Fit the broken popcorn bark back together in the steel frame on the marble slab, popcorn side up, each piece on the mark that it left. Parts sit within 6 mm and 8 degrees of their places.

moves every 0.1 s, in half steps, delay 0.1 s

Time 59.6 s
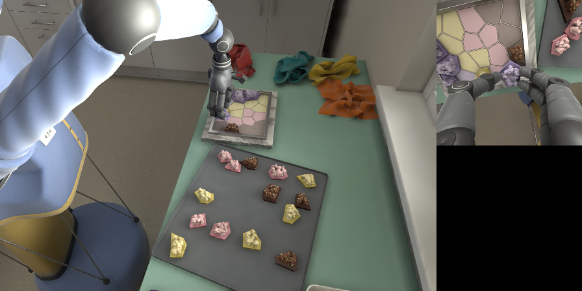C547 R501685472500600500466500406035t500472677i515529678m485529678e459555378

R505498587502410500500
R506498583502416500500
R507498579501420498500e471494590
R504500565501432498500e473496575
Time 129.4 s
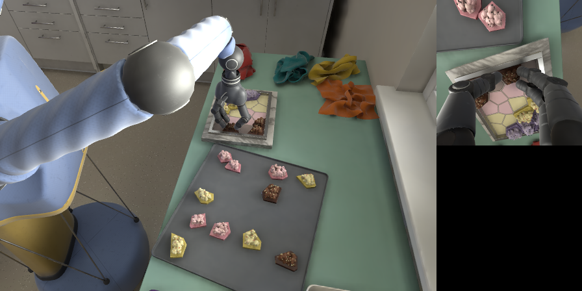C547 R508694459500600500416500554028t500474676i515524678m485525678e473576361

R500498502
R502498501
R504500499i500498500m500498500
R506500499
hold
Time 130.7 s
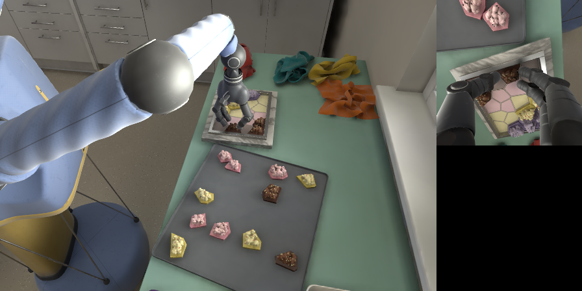C547 R510692459500600500416500554035t500471676i515528678m485528678e473575360

R510488458500526500500i500508500m500508500e497502462
R518494432500540500500e497508439
R523496408500550500500e486496427
R529498390500560500500e477488417
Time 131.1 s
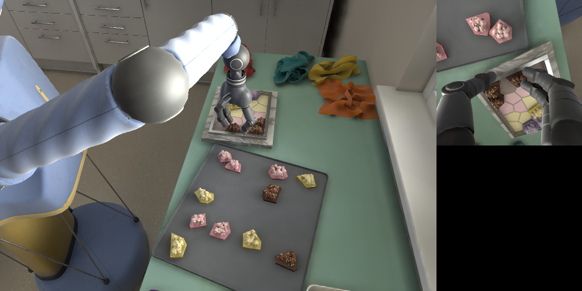C547 R512689449500600501428500569051t500462676i515536678m485536678e471575351

R530496379500568500500e479502408
R531496375498570500500e482520403
R532498373498570500500e480526404
R533498374498570500500e478522411
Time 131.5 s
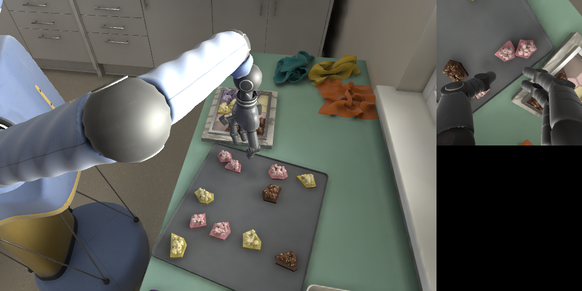C547 R519689422500600501470499595052t500462676i515537678m485537678e466575330

R533496374498570499500e467498424
R531496375498570499500e462496431
R531494377498570500500e468514430
R533496376500570500500e475526430
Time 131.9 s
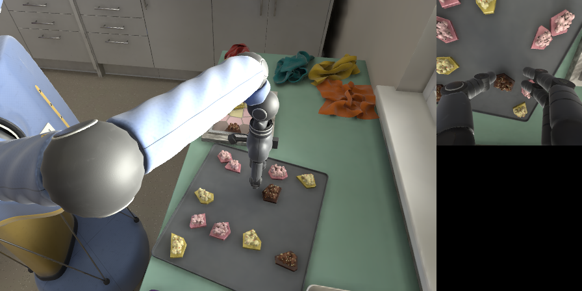C547 R526689393500600501524499597053t500462676i515537678m485537678e458576311

R533498374498570500500e475528432
R531498377498568499500e477528440
R530498379498566499500e476528446
R528498388498562500500e481526455
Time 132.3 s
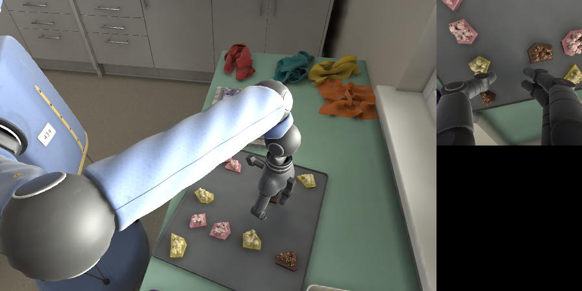C547 R533689365500600501571499570053t500462676i515537678m485537678e451582295

R525502401498556500500e487526464
R521512425498544499500e493526473
R512520448498530499500e498524482
R505522472498516499500
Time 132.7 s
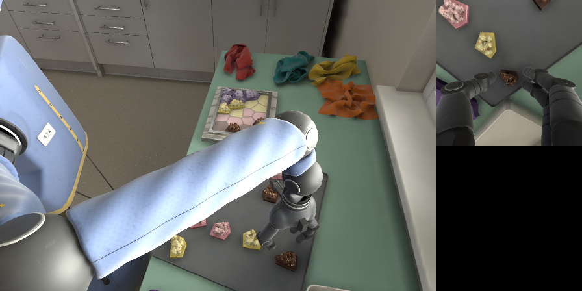C547 R539691342500600501594500534053t500462676i515537678m485537678e447587286

R501520489498508499500
R500512500
R499506502
hold
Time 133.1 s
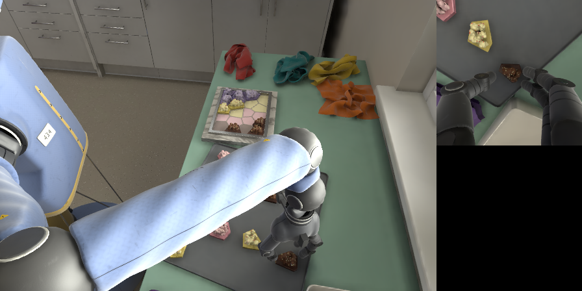C547 R540696338500600500597500526053t500462676i515537678m485537678e447590285

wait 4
R499496502
hold
hold
R500502500
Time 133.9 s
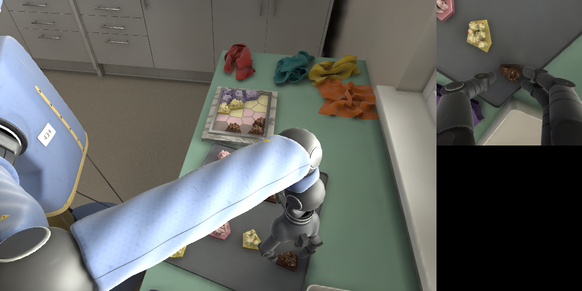C547 R540696338500600500597500526053t500462676i515537678m485537678e447590285

R501510498
R500516498
R498518500
R499516502
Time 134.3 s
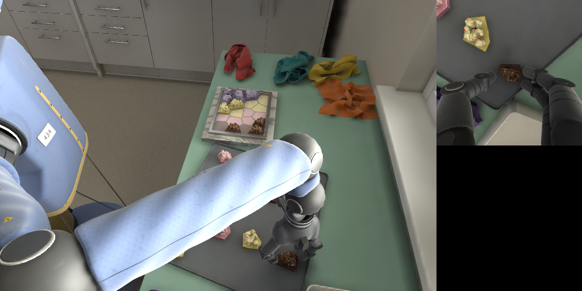C547 R540700337500600500597500526053t500462676i515537678m485537678e447591284

R497510503t500504500i500496500m500496500
Rt500511500i500488500m500488500
R498498500t500511500i500488500m500488500
Rt500511500i500489500m500489500
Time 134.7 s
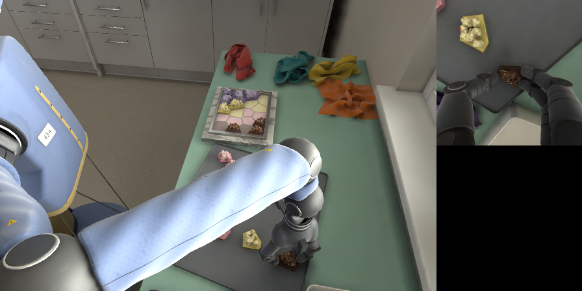C547 R540702338500600500597500526041t500467677i515530678m485531679e448593284

Rt500502499i500500499m500499499
Rt500505498i500499498m500497498
Rt500507497i500496498m500495497
R499492502t500504498i500497499m500496498
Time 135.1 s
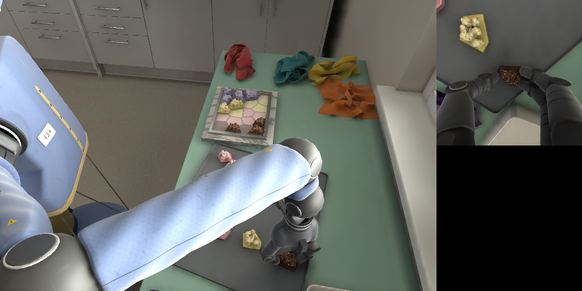C547 R540702337500600500597500526040t500468677i515530678m485531678e448593284

R497484503
R497464505500498500500
R496446509500496500500t500505499e496476509
R494436524502492500500t500506499i500496499m500495499e495460520
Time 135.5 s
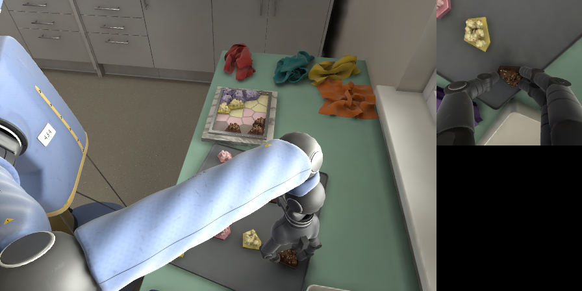C547 R540697338500600500596500527040t500468676i515530678m485531678e447592284

R490436542500486500500t500507499e496444534
R486452567500478500500e506452542
R483470589502472500500t500508498i500495499m500493499e514470540
R480488604502466500500e523486542
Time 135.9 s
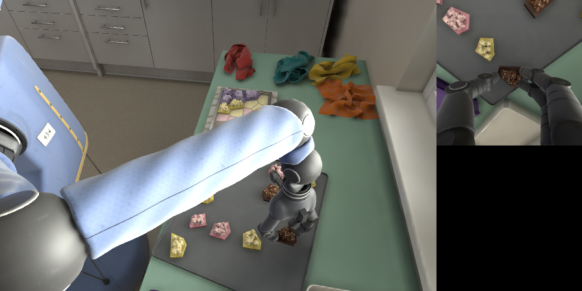C547 R538686350501600501592499540040t500468676i515530678m485531678e446580290

R478494619502460500500e528488549
R475496626501458498500t500506499m500494499e529488552
R475496626503458497500t500507499e530490554
R475496626504458499500t500508498m500493498e531492558
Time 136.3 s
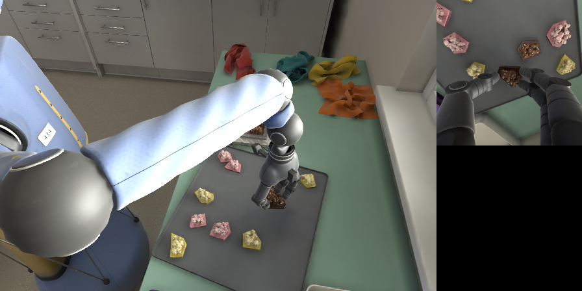C547 R534685376502600502575497566040t500468677i515529678m485530678e452576302

R475498626503458497500e532492564
R476498627503458497500e533494566
R475496626503458497500t500507498m500494499e536508563
R476496627503458497500e536508569
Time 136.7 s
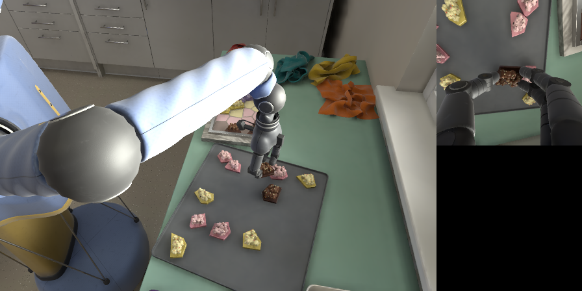C547 R530685404502600504550495586039t500468677i515529678m485530678e458572316

R475500626503458497500e529500577
R476496627503458495500m500493498e524494583
R475496624503458495500m500494498e523496583
R476498619503460495500m500493498e521496584
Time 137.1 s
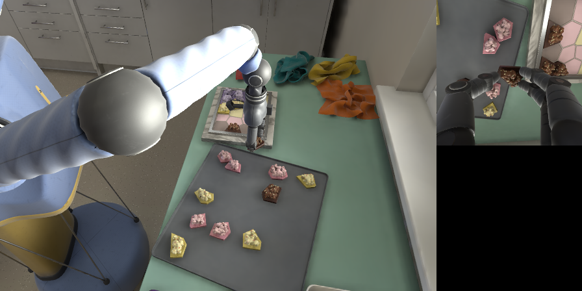C547 R525685432503600506520493598039t500468677i515530678m485530678e465571334

R478500612503462495500t500508498e518498582
R482500593501468498500e513502569
R485502572501476498500t500506498i500496499m500494499e511506553
R489510548501486498500m500495499e510510533
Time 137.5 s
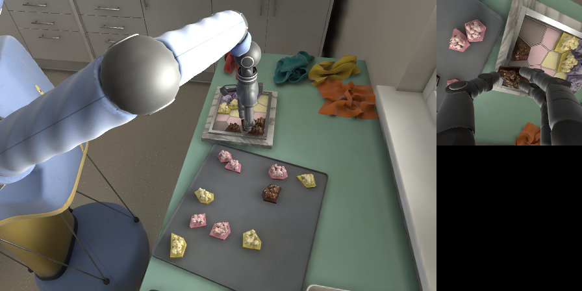C547 R521685455504600507493493599039t500468677i515530678m485530678e468570353

R494518526502492500500t500505498i500497499e511514518
R497522511502496500500
R497520505t500506499
R497514503t500507499i500496499m500494499
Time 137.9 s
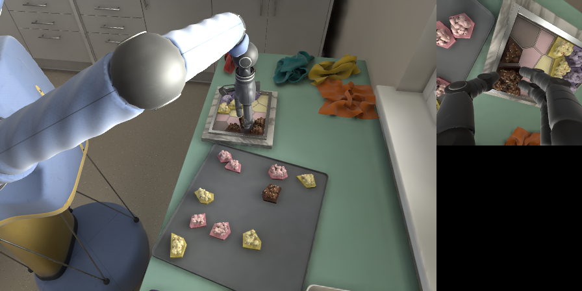C547 R521690460504600508487492599040t500468676i515530678m485530678e470571358

R498506500t500508498i500495499
R498500500m500493499
Rt500505499i500497500m500495499
hold
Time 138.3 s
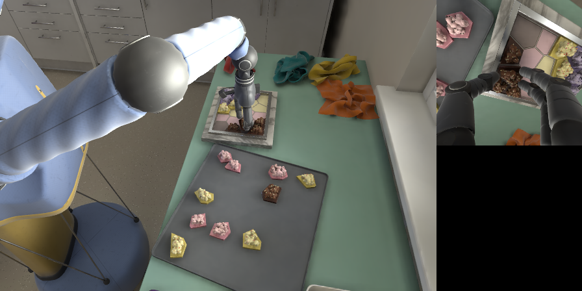C547 R521691460504600509487492599039t500468676i515530678m485531678e471573358

Ri500496499
hold
hold
hold
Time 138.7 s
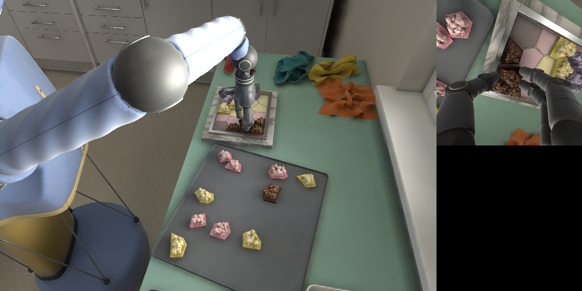C547 R521691460504600509487492599040t500468677i515529678m485530678e471573358

hold
hold
R498498500
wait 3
R498498507498500500500
R497498511496500501500
R499498521491500504500
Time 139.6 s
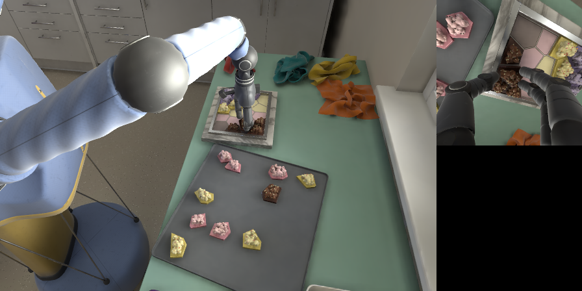C547 R521692460504600508487492599040t500468677i515529678m485530678e471573359

R500498527487500505500
R500504525491500504500
R498508515495500503500
R497512505
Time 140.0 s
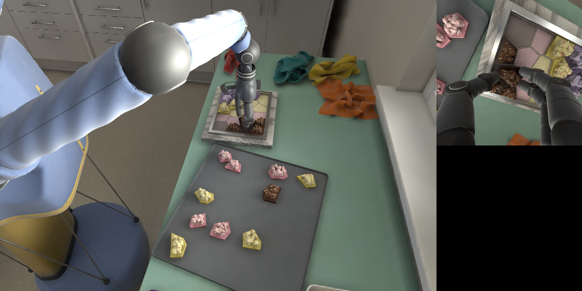C547 R521692465500600501487499599040t500468677i515529678m485530678e472573370

R499516502
R499514502
R498508500
R494502499
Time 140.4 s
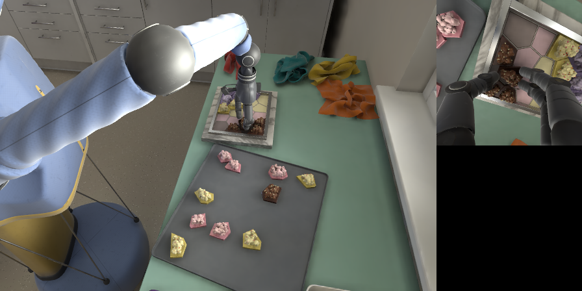C547 R521696465499600501487499599040t500468677i515529678m485530678e473575372

R491500496
R494498491
R499498488
R501498485e499498494
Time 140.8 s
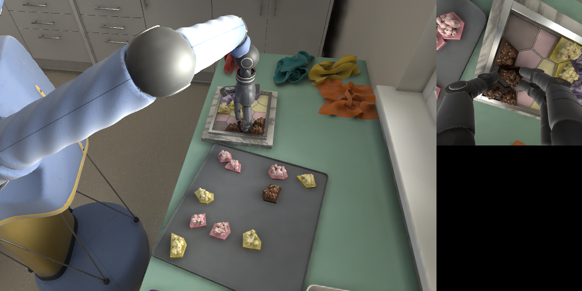C547 R520697464499600501487499599040t500468677i515529678m485530678e473575370

R501498487
R502500491
R501502494t500505499i500498500m500496499
Rt500502500i500499500m500499500
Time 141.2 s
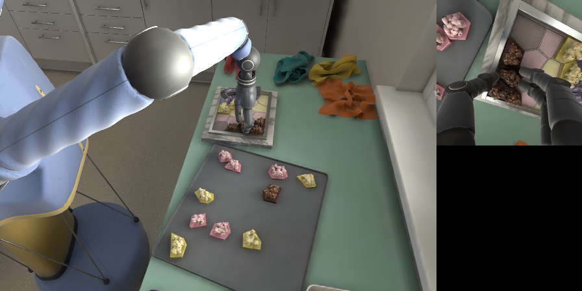C547 R521697461499600501487499599040t500468677i515529678m485530678e473574368

R498498500t500499500i500501500m500501500
R498492500t500497500i500502500m500502500
R498484500
R500468500500498500500
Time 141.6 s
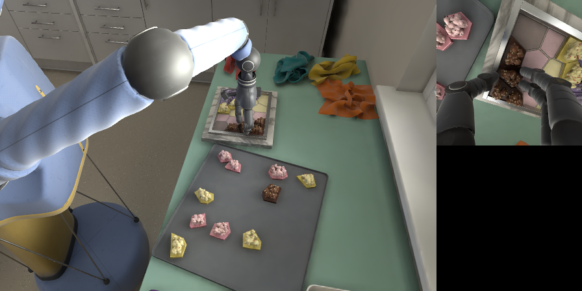C547 R521697460499600500487499599043t500467677i515531678m485532679e472574368

R501460496500494500500t500497500i500504500m500504500
R506468484500484500500t500497500
R515482469500472500500m500502500
R528490448500456500500e488480478
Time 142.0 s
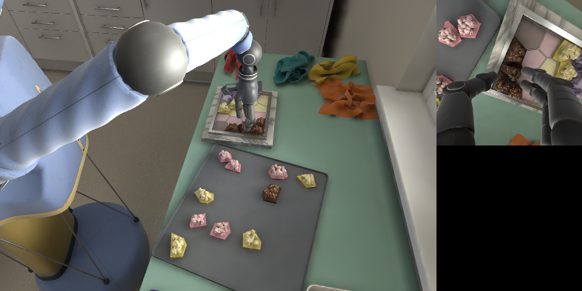C547 R522690458499600501481499598049t500464677i515535679m485535679e470570366

R537494431500442498500
R542496418500430498500
R547498408500422500500
R548498404500420500500e480478468
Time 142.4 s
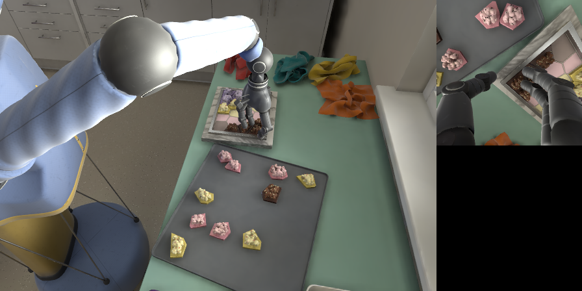C547 R529689444500600500442500581051t500463677i515536679m485536679e467565359

R549498406500420498500
R543496415500426498500e497502462
R541502422500432498500e514532447
R532512439500448498500e521544452
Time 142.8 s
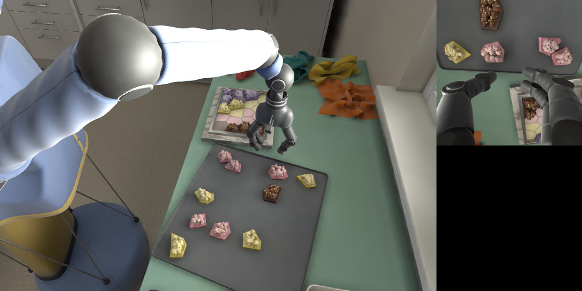C547 R540689423500600501406499534051t500463677i515536679m485536679e463562351

R522520457500464498500e520544464
R511520477498478499500e519538479
R502520491498490499500e518534487
R498514500e517528492
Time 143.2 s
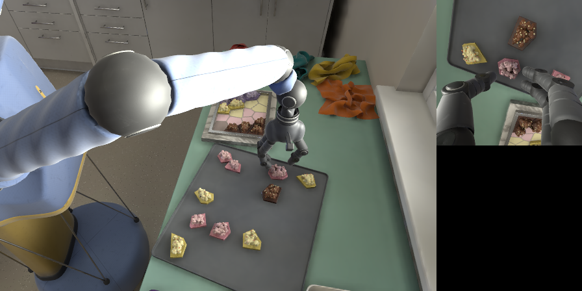C547 R545694412500600501400500504051t500463677i515536679m485536679e466570341

R498506500e513526493
R499500502500500500500e510518498
hold
hold
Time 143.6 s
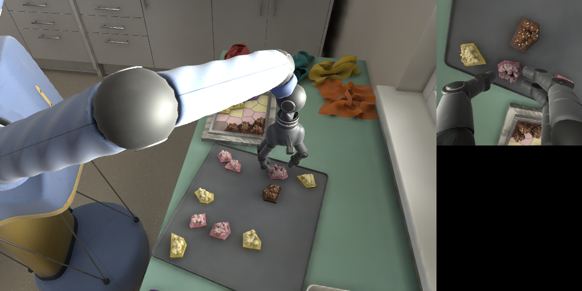C547 R546696411500600501400500503051t500463677i515536679m485536679e468574339

hold
R498504500e510518498
R500512500e515528494
R500520500e517534494
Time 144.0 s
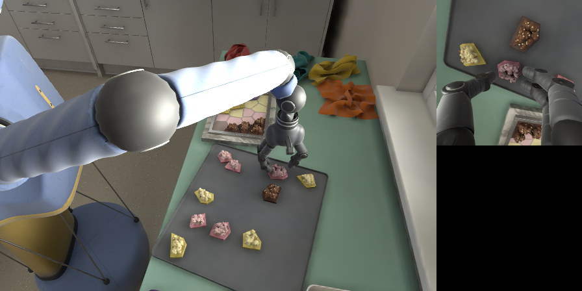C547 R546697411500600501400500503051t500463677i515536679m485536679e469575339

R498522500e517534494
R496518501e514526497
R497510503t500504500i500495500m500495500e509516502
R497504503t500512500i500487500m500487500e507512504
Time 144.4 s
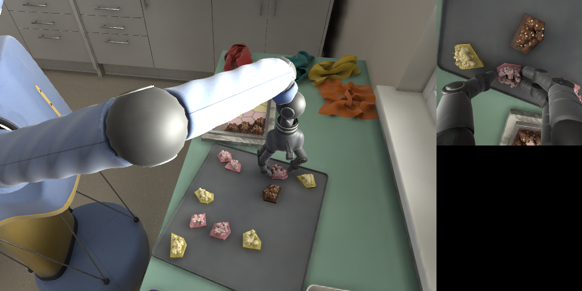C547 R546702411500600501400500503051t500463677i515536679m485536679e471580337

Rt500512500i500487500m500487500
Rt500500499i500499499m500499499
Rt500503498i500499498m500498498
Rt500507497i500496497m500496497
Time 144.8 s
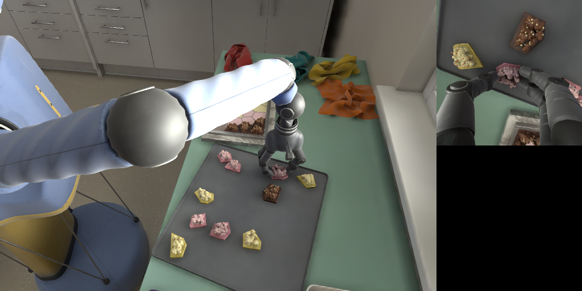C547 R546702411500600501400500503040t500467677i515529679m485530679e471581337

Rt500508498m500495498
R499490502t500508498i500494499m500494499
R499482502m500494499
R497466503
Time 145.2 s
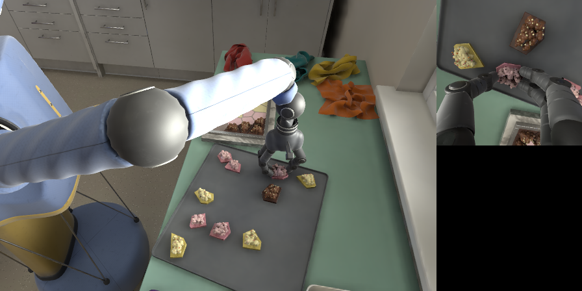C547 R546701411500600501400500503039t500468676i515529678m485530678e471581337

R492448508
R485438524498498500500
R477440541
R464456564
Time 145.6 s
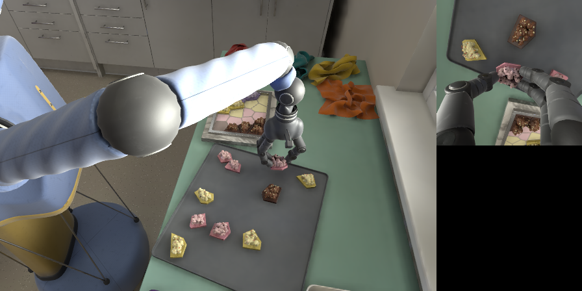C547 R544690415500600500400500502039t500468676i515529678m485530678e469576338

R452474582e502486543
R444488598500498500500e505490552
R438494608e509498560
R434498615500498500500e512502565
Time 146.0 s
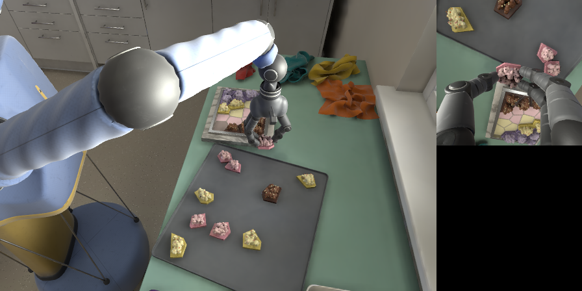C547 R534686434500600500400500501039t500468676i515529678m485530678e468571347

R435498613e511504569
R435498611500498502500e509504572
R441498603500496502500e507506568
R450498589e507506560
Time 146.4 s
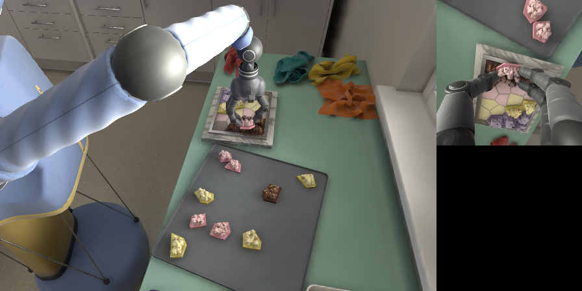C547 R520686458500600500400500500039t500468676i515529678m485530678e470571363

R460502570e506510548
R472510546e508514531
R484518527e510518516
R493522512e510518506
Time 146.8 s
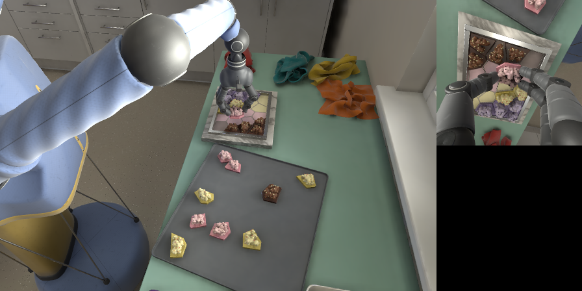C547 R513688472500600499400500499039t500468676i515529678m485530678e471572374

R495522505
R497514503
R498504500502500500500
R498500500
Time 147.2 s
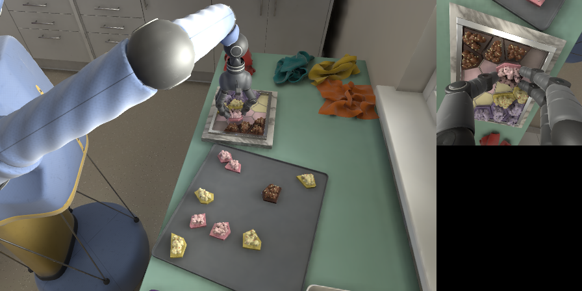C547 R512692473500600500400500499039t500468676i515529678m485530678e473574376

hold
hold
R499504502
R497512503
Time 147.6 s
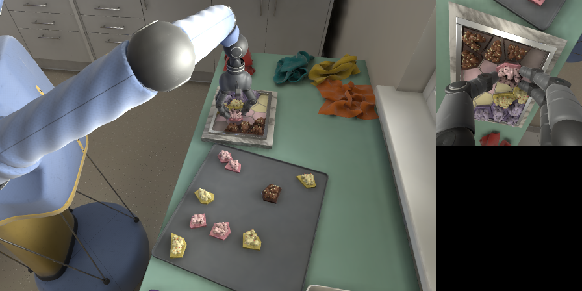C547 R512692473500600501400500499039t500468676i515529678m485530678e473575375

R496520501
R498522500
R498516500500498498500
R499508502t500505499i500496499m500495499
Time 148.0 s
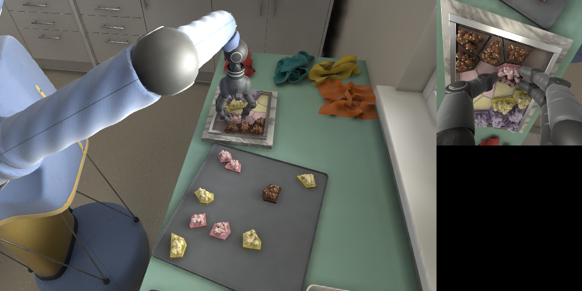C547 R512697473500600500400500499039t500468676i515529678m485530678e474577375

R497502503500500500500t500502500i500499500m500498500
R499498502t500499500i500501500m500501500
R499490502t500498500i500502500m500502500
R498480500i500502500m500502500
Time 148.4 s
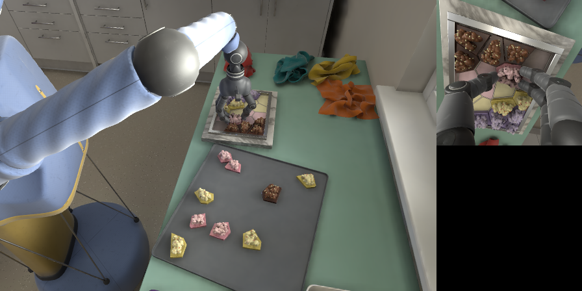C547 R512698473500600500400500498041t500467677i515530678m485531678e475578375

R499464496500498500500
R501454489500496500500t500497500i500505500m500504500
R508466473500488500500t500493500i500509500m500508500
R513484453498480500500t500493500e490482469
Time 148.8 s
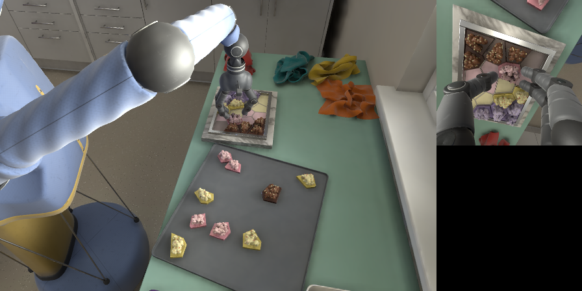C547 R513690471500600501400500495047t500464677i515534678m485534678e473574373

R523494426498468500500e488482451
R532494404500458498500e487484429
R537496384500452500500e486486417
R539496375500448500500e481484416
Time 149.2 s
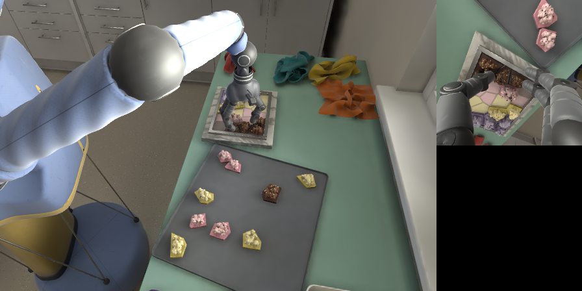C547 R519689452501600500405501468059t500459676i515540678m485540678e469570361

R541498373500446500500e478484419
R541498375498446500500
R541496375498446499500e486510417
R540496377500448498500e491526412
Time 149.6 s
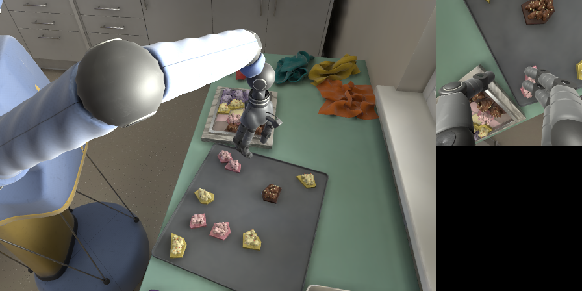C547 R528689424500600501426500433059t500459676i515540678m485540678e464566343

R538498379500450500500e495538413
R534500395498456500500e494528434
R527510419498464499500e494516460
R518518446498474499500e501522471
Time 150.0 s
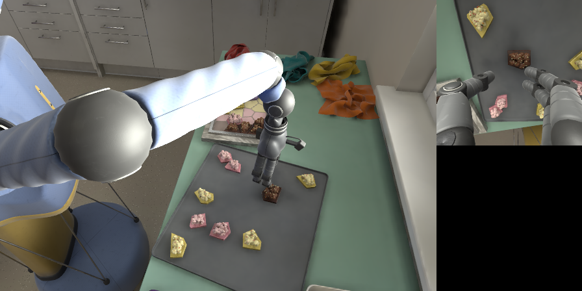C547 R536690398500600501455501411059t500459676i515540678m485540678e461571324

R509522469498486499500e511536477
R504522484498494499500e514536482
R499516496
R499506502
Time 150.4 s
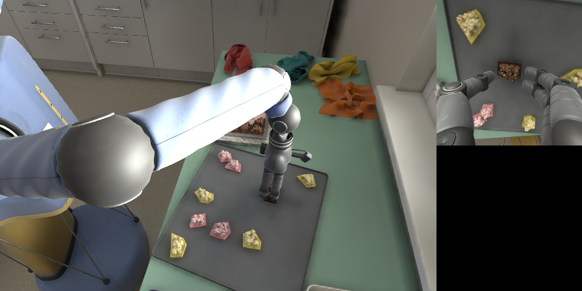C547 R538695391500600500464501407059t500459676i515540678m485540678e462577318

R497500503500500500500
hold
hold
hold
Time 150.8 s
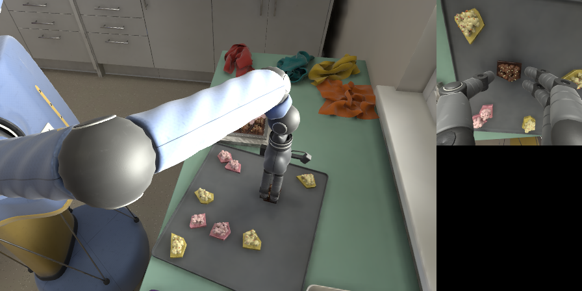C547 R538696391500600500464501407059t500459676i515540678m485540678e462578317

R497504503
R497510503
R498516500
R498520500
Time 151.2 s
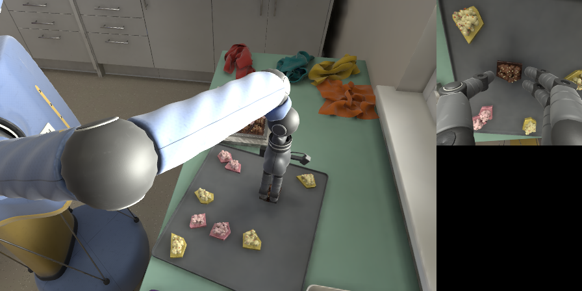C547 R538698391500600500464501407059t500459676i515540678m485540678e463578317

R498516500
R499510502t500504500i500495500m500495500
Rt500512500i500488500m500488500
Rt500512500i500488500m500487500
